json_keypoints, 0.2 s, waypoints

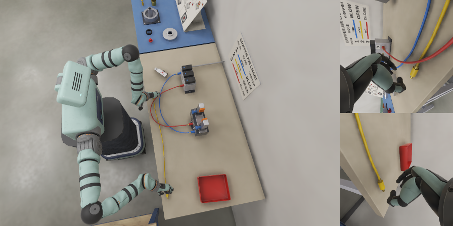R 402 -549 52, 0 -61 -79, 100 0 0, 14, tips 14 21 90, 14 58 91, 5 37 62. L 423 122 53, 0 59 -81, -100 0 0, 14, tips 14 -21 91, 14 -57 91, 5 -37 63. Base. Camera 445 -431 1227, 6 31 -95, 98 -18 0
{"right": {"points": [402.3, -475.7, 146.8, 385.0, -549.2, 52.0, 419.4, -549.2, 51.9], "thumb": [13.7, 20.5, 90.2], "index": [14.1, 58.3, 91.5], "middle": [5.0, 36.8, 62.5]}, "left": {"points": [422.7, 51.7, 149.9, 405.8, 122.2, 52.8, 439.3, 122.2, 52.7], "thumb": [14.1, -20.9, 90.6], "index": [14.4, -57.4, 91.3], "middle": [5.5, -36.6, 62.6]}, "base": [0.0, 0.0, 0.000]}

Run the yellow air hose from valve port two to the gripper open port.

{"right": {"points": [404.9, -480.9, 135.0, 386.5, -554.1, 40.1, 421.1, -554.5, 40.0], "index": [13.9, 58.4, 91.1], "middle": [5.1, 37.0, 62.7]}, "left": {"points": [420.5, 59.3, 136.6, 403.9, 130.1, 39.6, 437.9, 129.7, 39.5], "thumb": [14.3, -20.4, 90.3], "middle": [4.7, -36.6, 62.6]}, "base": [0.1, 0.0, 0.000]}
